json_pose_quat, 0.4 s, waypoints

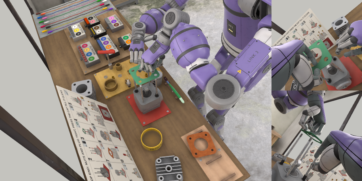R 449 -78 167, 40 70 -59, 29 51 81, 6, tips 15 32 124, 16 62 125, 6 44 74, -10 40 66. L 423 3 219, -1 9 -100, -100 0 1, 4, tips 18 -33 106, 18 -59 108, 6 -45 64, -10 -41 58. Base. Camera 678 537 891, -18 -57 -80, -89 43 -11
{"right": {"position": [0.449, -0.078, 0.167], "rotation": [0.116, 0.229, 0.862, 0.437], "gripper": 0.006, "thumb": [0.015, 0.032, 0.124], "index": [0.016, 0.062, 0.125], "middle": [0.006, 0.044, 0.074], "ring": [-0.010, 0.040, 0.066]}, "left": {"position": [0.423, 0.003, 0.219], "rotation": [0.029, -0.707, 0.706, 0.033], "gripper": 0.004, "thumb": [0.018, -0.033, 0.106], "index": [0.018, -0.059, 0.108], "middle": [0.006, -0.045, 0.064], "ring": [-0.010, -0.041, 0.058]}, "base": [0.000, 0.000, 0.000]}

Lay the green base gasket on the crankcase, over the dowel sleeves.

{"right": {"gripper": 0.007, "thumb": [0.015, 0.031, 0.124], "index": [0.015, 0.063, 0.126]}, "left": {"position": [0.423, 0.003, 0.207], "rotation": [0.009, -0.713, 0.701, 0.022], "gripper": 0.001, "thumb": [0.018, -0.034, 0.105], "index": [0.019, -0.056, 0.106], "ring": [-0.010, -0.041, 0.057]}}
